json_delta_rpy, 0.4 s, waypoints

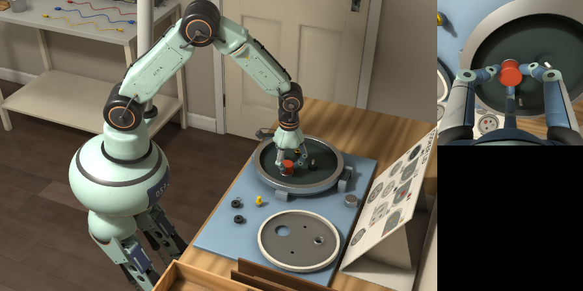R 453 154 920, 0 0 -100, 19 98 0, 34, tips 0 -25 146, 22 13 146, -22 13 146. Base. Camera 844 -1206 2045, -34 73 -60, 92 40 -3

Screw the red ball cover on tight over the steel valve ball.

{"arm": {"position": {"x": 0.0, "y": 0.0, "z": -1.1}, "rotation": {"roll": -0.1, "pitch": 0.0, "yaw": -48.1}, "grip": 0.14, "thumb": {"thumb_x": 0.0, "thumb_y": 19.9, "thumb_z": -9.2}, "index": {"index_x": -26.0, "index_y": -14.5, "index_z": -15.1}, "middle": {"middle_x": 25.5, "middle_y": -16.0, "middle_z": -15.1}}}
